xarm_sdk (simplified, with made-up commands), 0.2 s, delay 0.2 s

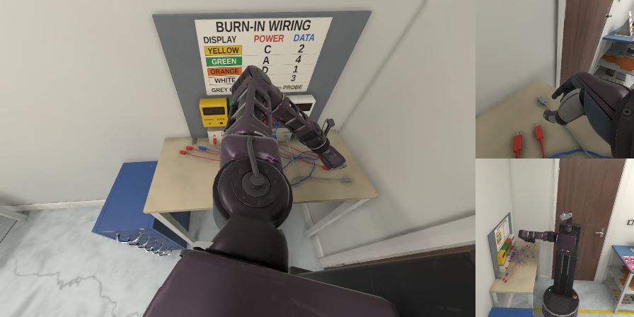R -243 -525 102, -51 -38 -77, -60 80 0, 15, tips 12 20 104, 12 60 105, 5 36 62, -8 34 55, -18 32 50. Base. Head -78 52. Camera 65 -77 607, 13 -60 -79, -98 -21 0
arm.set_servo_cartesian([-243.5, -525.4, 102.0, 179.7, -39.3, -142.8])
arm.set_gripper_position(162)
arm.move_thumb(12.1, 19.8, 104.3)
arm.move_index(12.4, 59.5, 105.4)
arm.move_middle(4.9, 36.0, 62.1)
arm.move_ring(-8.3, 34.1, 55.4)
arm.move_little(-18.0, 32.4, 50.3)
base.move(0.0, 0.0, 0.0)
head.move(-77.9, 52.1)

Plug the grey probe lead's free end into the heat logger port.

arm.set_servo_cartesian([-290.5, -502.7, 58.7, 179.4, -39.9, -155.7])
arm.set_gripper_position(163)
arm.move_thumb(12.3, 19.8, 104.1)
arm.move_index(12.2, 59.5, 105.3)
arm.move_middle(4.7, 36.2, 62.4)
arm.move_ring(-8.4, 34.2, 55.5)
arm.move_little(-17.8, 32.3, 50.3)
base.move(0.1, -0.1, 0.0)
